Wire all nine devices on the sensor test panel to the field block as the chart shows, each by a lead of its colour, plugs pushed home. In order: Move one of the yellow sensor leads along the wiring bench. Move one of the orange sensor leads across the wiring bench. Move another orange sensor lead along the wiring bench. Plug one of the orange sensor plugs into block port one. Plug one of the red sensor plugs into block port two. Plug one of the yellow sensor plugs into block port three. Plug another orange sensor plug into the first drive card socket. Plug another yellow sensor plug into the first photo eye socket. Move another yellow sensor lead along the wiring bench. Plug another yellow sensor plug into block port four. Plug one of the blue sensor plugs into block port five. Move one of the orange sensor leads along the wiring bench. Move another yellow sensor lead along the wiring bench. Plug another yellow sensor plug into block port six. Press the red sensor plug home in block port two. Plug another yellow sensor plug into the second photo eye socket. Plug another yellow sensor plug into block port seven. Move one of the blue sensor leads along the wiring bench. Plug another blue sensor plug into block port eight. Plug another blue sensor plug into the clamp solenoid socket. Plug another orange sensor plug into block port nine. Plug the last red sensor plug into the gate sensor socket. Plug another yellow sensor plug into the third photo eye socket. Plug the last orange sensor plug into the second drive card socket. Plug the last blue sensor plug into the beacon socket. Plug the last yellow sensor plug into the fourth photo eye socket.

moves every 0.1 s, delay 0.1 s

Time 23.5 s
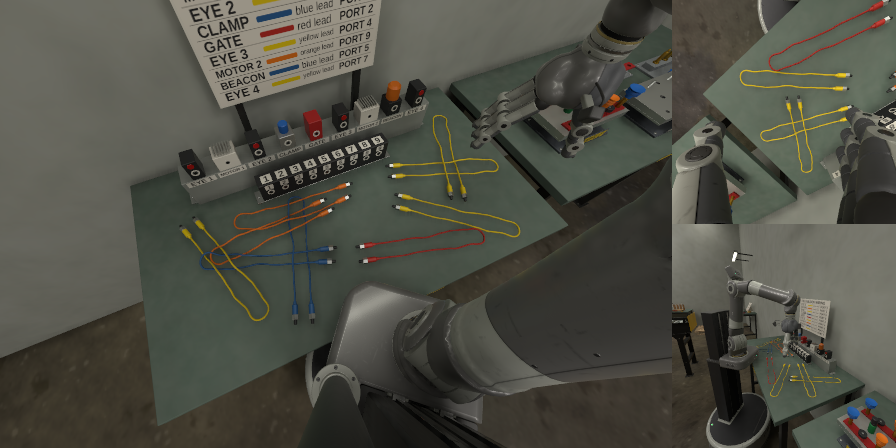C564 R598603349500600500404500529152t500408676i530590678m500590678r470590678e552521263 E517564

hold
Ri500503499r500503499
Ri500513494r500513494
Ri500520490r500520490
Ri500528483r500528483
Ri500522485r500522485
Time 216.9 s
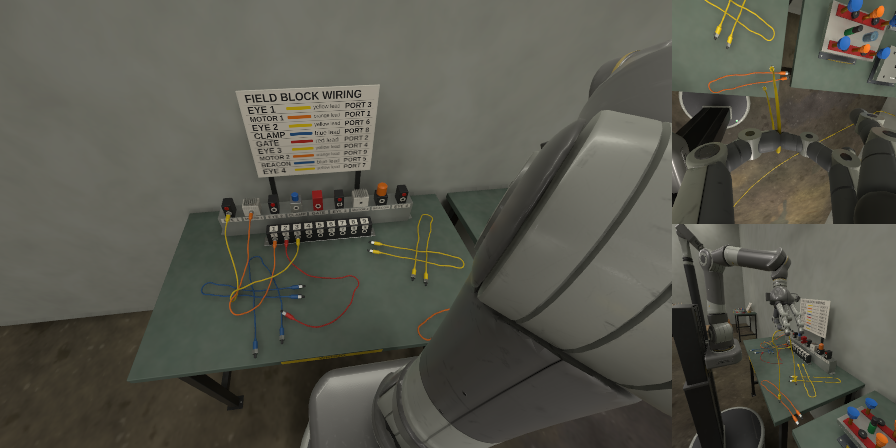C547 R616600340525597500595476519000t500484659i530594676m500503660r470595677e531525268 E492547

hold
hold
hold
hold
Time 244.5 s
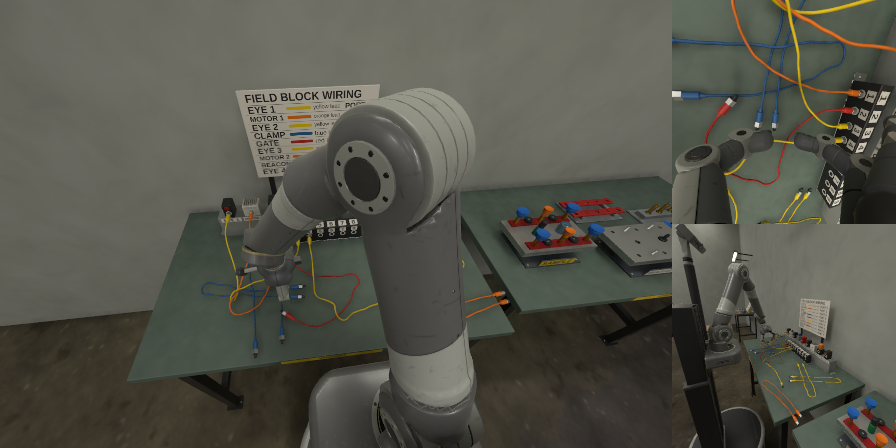C547 R458676354502595530498470595024t500475658i530624657m500522660r470624657e509535299 E492547

R478503457493547500500
R479508457493547502500
R479513457494547503500
R479517458495545504500
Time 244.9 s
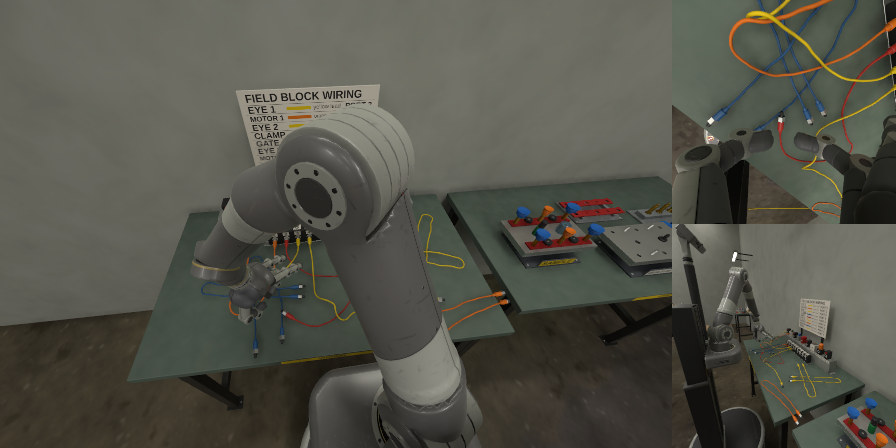C547 R450678337516597516557478579024t500475658i530624657m500522660r470624657e500538300 E492547

R480519461495542505500
R486515471496532505500
R491510481498521503500
R496505491499511502500
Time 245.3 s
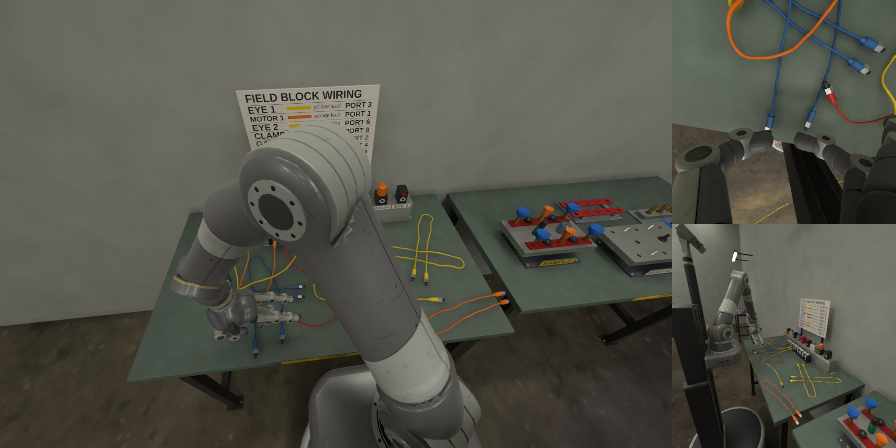C547 R442685320515599500594486532024t500475658i530624657m500522660r470624657e493542301 E492547

R498502497
R500500500
hold
hold
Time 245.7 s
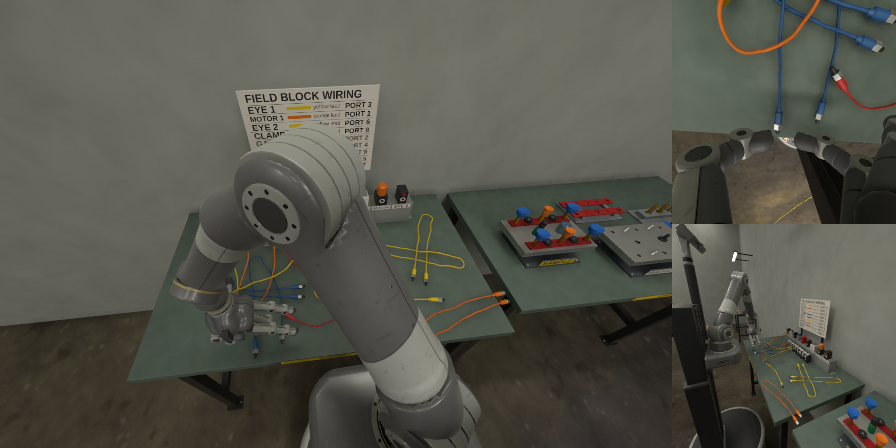C547 R440686318514599498597487522024t500475658i530624657m500522660r470624657e492542301 E492547

R500505500
R501511499
R501520498500501500500
R501527497
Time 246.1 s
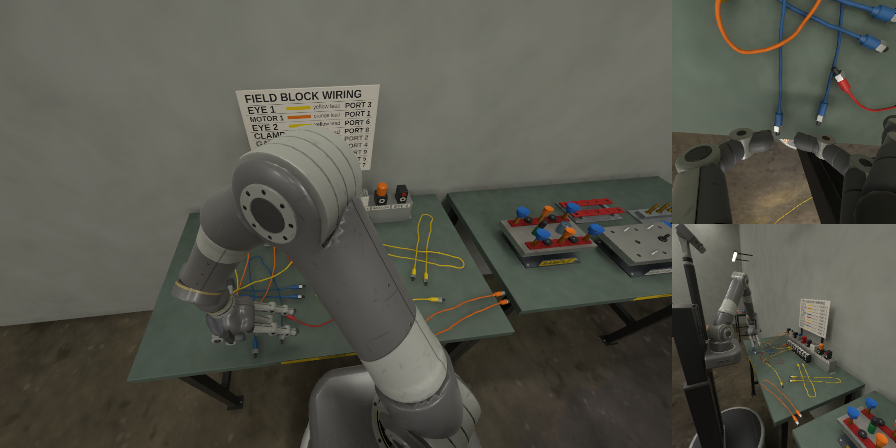C547 R440690318513599498597487522024t500475658i530624657m500522660r470624657e489544302 E492547

R501527498500501501500
R501524499500501501500
R501518499
R500512499
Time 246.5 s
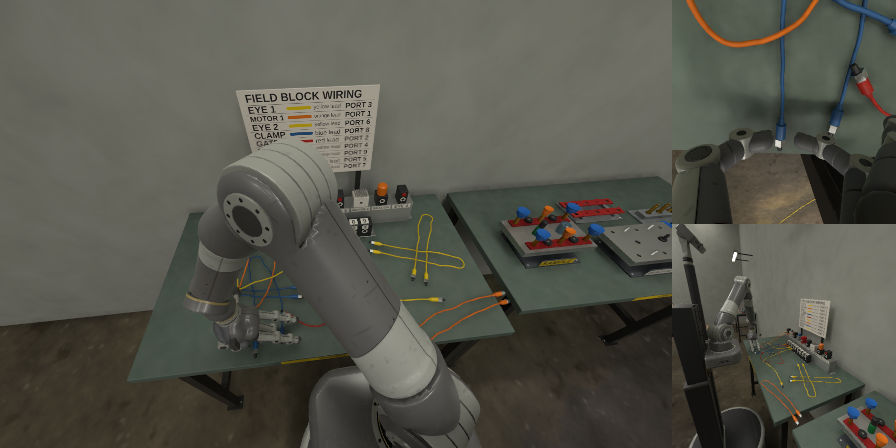C547 R441701317513599497597488521024t500475658i530624657m500522660r470624657e483550305 E492547

R500507500
R501504500
hold
hold
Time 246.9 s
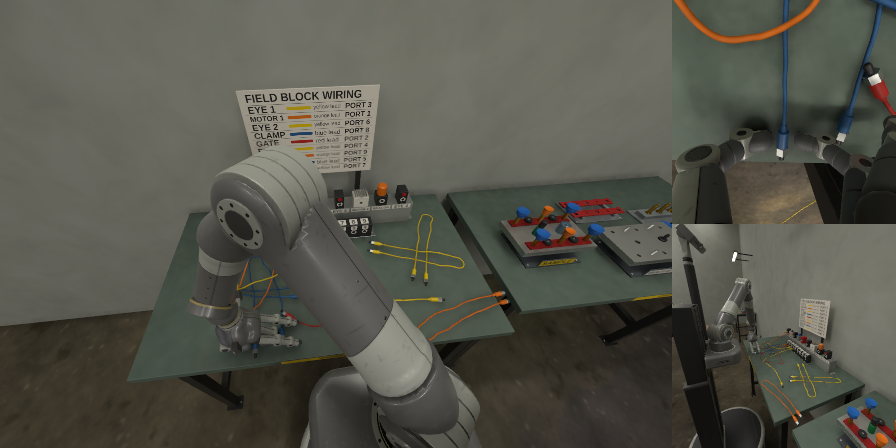C547 R440704317512599497597488521023t500476657i530624657m500522660r470624657e482551306 E492547

Rt500503501m500496500
Rt500504501m500495500
Rm500495500
Rt500503501m500495500
Rt500503501m500495500
